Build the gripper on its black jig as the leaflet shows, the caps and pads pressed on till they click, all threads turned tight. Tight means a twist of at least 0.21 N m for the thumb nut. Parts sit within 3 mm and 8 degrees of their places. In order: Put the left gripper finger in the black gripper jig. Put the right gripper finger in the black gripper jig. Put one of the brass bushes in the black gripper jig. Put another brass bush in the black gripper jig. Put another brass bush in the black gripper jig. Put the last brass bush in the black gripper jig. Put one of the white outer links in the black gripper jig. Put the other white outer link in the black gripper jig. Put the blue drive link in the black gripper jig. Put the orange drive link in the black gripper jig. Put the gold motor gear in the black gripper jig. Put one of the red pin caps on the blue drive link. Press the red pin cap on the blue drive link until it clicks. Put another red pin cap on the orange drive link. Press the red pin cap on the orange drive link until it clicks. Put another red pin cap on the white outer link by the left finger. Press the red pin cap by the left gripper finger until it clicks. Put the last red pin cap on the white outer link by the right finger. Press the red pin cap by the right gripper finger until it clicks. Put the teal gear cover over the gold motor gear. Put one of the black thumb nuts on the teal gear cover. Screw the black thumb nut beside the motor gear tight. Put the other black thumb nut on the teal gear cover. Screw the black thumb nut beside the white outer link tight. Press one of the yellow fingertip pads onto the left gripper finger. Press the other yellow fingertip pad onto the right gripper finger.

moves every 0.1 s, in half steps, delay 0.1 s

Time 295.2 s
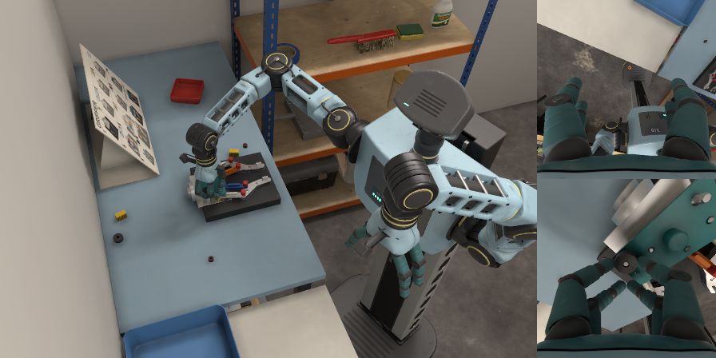C549 R466821512508600496541500591028t518477630i519521631m481509630r481490630e514751568 L557709383500600500435500576112t519566631i519434631m481434631r481566631e622692399

R506498506501454502500t500498501i500499500m500499501r500500501
R505498509501434502500m500498501r500501501
R505498509500428500500m500497501r500502501
R504498507500444500500m500497500r500503500
Rr500504500
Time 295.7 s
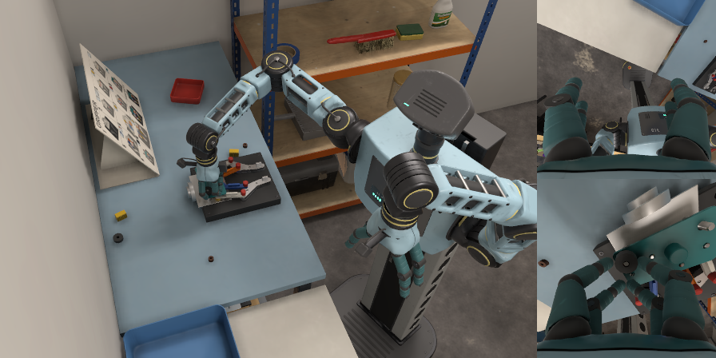C549 R466821514509600499504500600030t518475631i519521632m481507632r481492631e514751568 L557709383500600500435500576112t519566631i519434631m481434631r481566631e622692399

Rt500508498i500486496m500489494r500510495
Rt500517494i500473488m500476485r500523486
Rt500522491i500464481m500468477r500530478
Ri500466481
Rt500520492i500465481m500468478r500530480
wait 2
